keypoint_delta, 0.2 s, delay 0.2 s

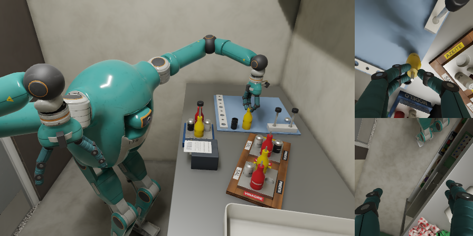R -261 422 437, 0 100 0, 89 0 46, 126, tips 0 -75 146, 12 74 147, -12 74 147. L 362 580 1032, 0 100 2, 32 2 -95, 12, tips 0 15 144, 12 -14 146, -12 -14 146. Base. Camera 707, 0 53 85, 100 0 0

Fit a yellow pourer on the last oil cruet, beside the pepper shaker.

R500500500 L500511500497501510504501489t500461472i500534480m500534480 B500500500
